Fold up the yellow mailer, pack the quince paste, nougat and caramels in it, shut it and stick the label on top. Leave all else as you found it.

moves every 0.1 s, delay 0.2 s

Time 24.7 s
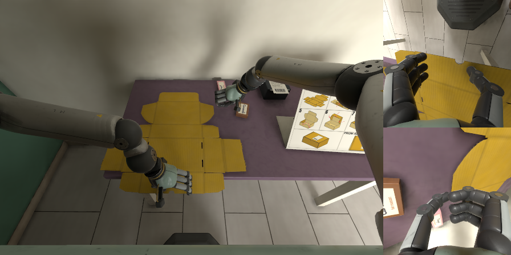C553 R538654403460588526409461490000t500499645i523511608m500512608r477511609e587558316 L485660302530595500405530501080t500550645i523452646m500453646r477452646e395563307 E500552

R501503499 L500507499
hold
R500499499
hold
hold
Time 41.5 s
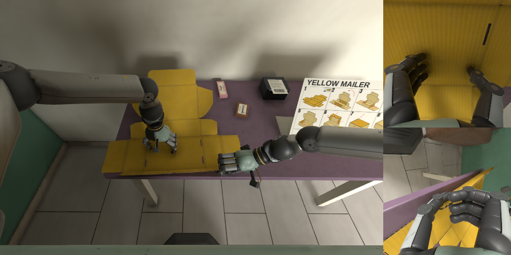C552 R528654319426567496433425496000t500499645i523511608m500512608r477511608e630563282 L466663347501600500400501499081t500550645i523452647m500451646r477452647e409556316 E500552

R484490524t500501499e485497521
R478491519t500502499 Lr500500499
R474492513 Lt500499500
R471495506
R470498500t500503499
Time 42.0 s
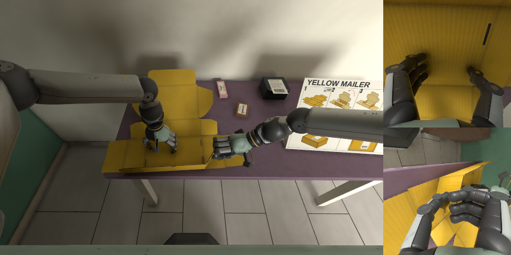C552 R522649331426567496433426496000t500499646i523511608m500512608r477511608e625561290 L466662347501600500400501499081t500550645i523452647m500452646r477452647e409556315 E500552

R470500494
R473501489
R477503486 Lr500500501
R482505485e491505507
R486505486
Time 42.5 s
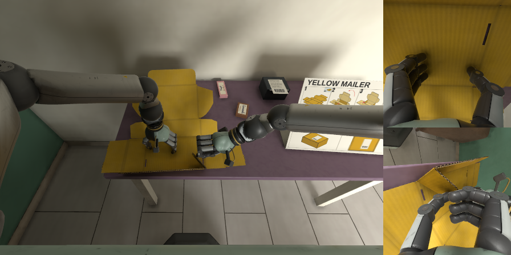C552 R506648330426567496433426496000t500501645i523511608m500512608r477511608e617565298 L467663347501600500400501499081t500550645i523452647m500452646r477452646e409556315 E500552

R493503492 Lt500499501
R497501497
Rt500499500
Li500502500
hold
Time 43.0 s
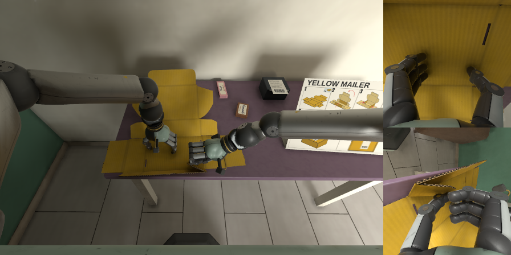C552 R501650325426567496433425496000t500502644i523511608m500512608r477511608e615566299 L467663347501600500400501499080t500550645i523452647m500452646r477452647e409557315 E500552

Rt500498500
Rt500498501
R499501500
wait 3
R507489503 Lr500501499
R516478507 Lt500498500
